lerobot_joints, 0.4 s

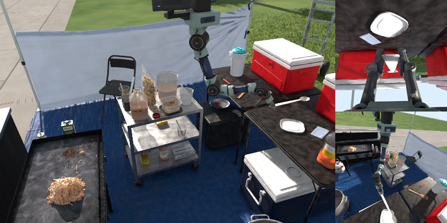R joints -138 14 92 24 -75 -38, -457 296 980, -63 5 -78, -8 -100 0, 24. Torso joints 405. Base. Camera 829 1436 1978, -32 -77 -55, -92 40 -3
{"j1.pos": -137.6, "j2.pos": 13.9, "j3.pos": 92.3, "j4.pos": 23.8, "j5.pos": -75.1, "j6.pos": -37.7, "grip.pos": 25, "t1.pos": 404.6, "forward.pos": 0.0, "left.pos": 0.0, "turn_left.pos": 0.0}

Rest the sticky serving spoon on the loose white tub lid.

{"j1.pos": -137.5, "j2.pos": 14.1, "j3.pos": 93.7, "j4.pos": 23.7, "j5.pos": -76.5, "j6.pos": -37.1, "grip.pos": 0, "t1.pos": 361.3, "forward.pos": 0.0, "left.pos": 0.0, "turn_left.pos": 0.0}
